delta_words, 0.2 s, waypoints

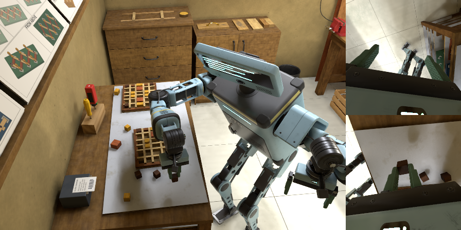R -22 950 772, -1 100 -1, -97 -1 -26, 24. L 410 808 555, -1 100 0, -90 -1 44, 110. Base. Camera 1057, -2 63 78, 100 3 0

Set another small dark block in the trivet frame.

R away 52 tipaway 1 cw 2 close 10 L right 0 tipaway 0 B500500500
